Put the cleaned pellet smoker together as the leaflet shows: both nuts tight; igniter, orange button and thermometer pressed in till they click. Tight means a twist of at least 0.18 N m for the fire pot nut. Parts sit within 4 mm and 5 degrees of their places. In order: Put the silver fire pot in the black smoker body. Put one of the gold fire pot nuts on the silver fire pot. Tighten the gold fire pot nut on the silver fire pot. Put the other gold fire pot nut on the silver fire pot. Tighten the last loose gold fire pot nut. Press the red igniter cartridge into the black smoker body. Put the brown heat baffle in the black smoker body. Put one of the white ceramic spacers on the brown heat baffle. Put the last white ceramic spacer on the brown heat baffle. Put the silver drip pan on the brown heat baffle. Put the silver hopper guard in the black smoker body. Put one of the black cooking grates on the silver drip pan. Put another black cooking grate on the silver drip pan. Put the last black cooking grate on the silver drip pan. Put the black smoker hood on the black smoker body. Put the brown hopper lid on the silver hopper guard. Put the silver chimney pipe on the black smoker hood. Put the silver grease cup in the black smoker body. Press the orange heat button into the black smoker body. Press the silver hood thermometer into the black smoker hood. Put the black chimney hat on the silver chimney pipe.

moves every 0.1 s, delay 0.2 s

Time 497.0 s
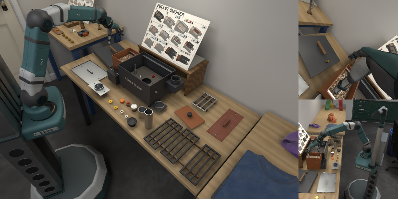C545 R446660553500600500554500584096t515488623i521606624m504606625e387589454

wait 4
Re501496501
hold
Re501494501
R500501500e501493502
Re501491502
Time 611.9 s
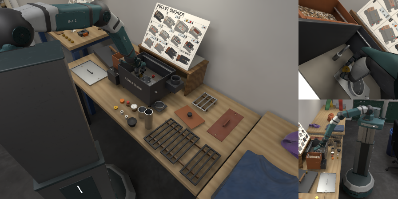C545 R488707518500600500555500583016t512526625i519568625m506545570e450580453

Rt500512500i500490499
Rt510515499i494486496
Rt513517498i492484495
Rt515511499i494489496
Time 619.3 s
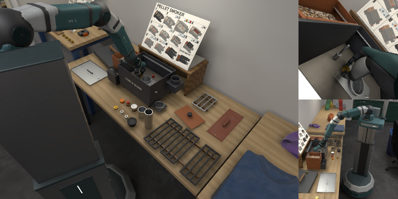C545 R488707517500600500555500583010t515530625i515564625m506544570e450580453

hold
Rt501518495m500500497
hold
Rm500500497
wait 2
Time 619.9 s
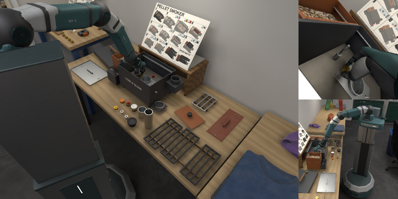C545 R488707518500600500555500583010t515530625i515564625m507544564e450580453

Rt501509498i501492498m500500502
Rt500496500i500504500m500500503
Rt498495500i501505500m500500504
Rt493497500i507503500m500500503
Rt487502500i512498500m500500503
Rt484506500i514494500
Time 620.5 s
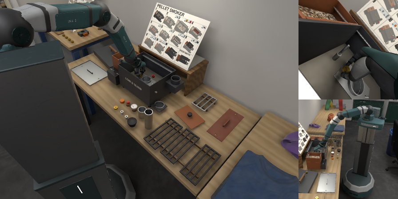C545 R488707518500600500555500583014t514527625i516568625m507544567e450580453

Rt488508500i509492500m500500502
Rt499510500i502490499
Rt509515499i495486497m500500502
Rt514517498i492484495
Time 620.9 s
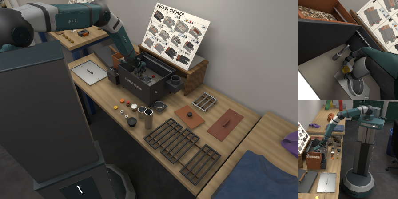C545 R488707518500600500555500583007t499531625i530562625m507544570e450580453

Rt515512499i493489496
hold
Rt515511498i494489495
Rt515513497
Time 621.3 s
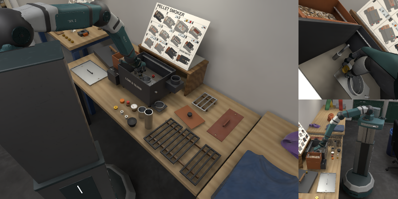C545 R488707517500600500555500584002t501534625i527558625m507544571e450580453

Rt515514495i494488494
Rt515515495
Rt515516495i495487495
Rt515516495i497487495m500500501
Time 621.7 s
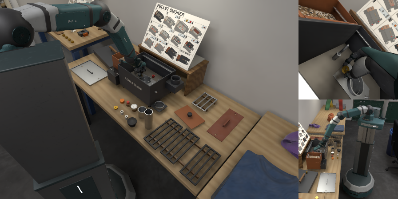C545 R488707517500600500555500584005t504532625i522560625m507544571e450580453

hold
Rt509498500i496504500
Rt508495500i497507500
Ri498507500
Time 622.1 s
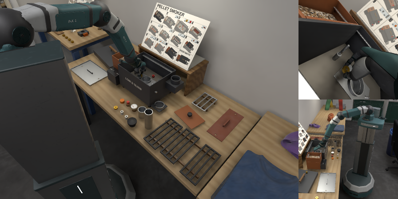C545 R488707518500600500555500584007t506531624i518562625m507544572e450580453

Rt500498500i503504500
Rt491501500i509500500
Rt486505500i513495500
Rt486508500i512493500
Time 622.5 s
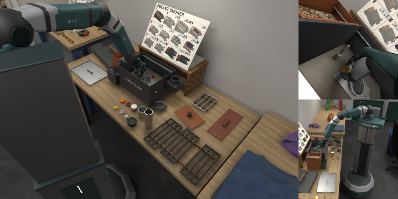C545 R488707518500600500555500584015t513526624i517568625m507544572e450580453

Rt494509500i505491499
Rt505513500i497488498
Rt513517498i493484495
Rt516512499i494488496
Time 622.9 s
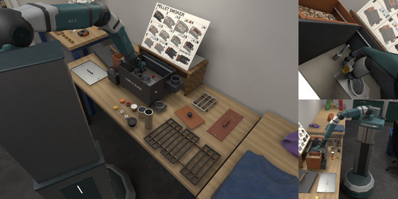C545 R488707518500600500555500583007t498532625i530562625m507544572e450580453

hold
Rt515511498i494490496
Rt515512497i493489495
Rt515513496
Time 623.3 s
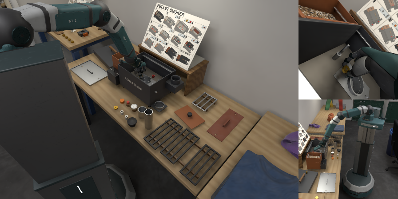C545 R488707517500600500555500584002t502534625i528558625m507544572e450580453

Rt515514495i494488494
Rt515516495i495488495
hold
Rt514517495i497486495
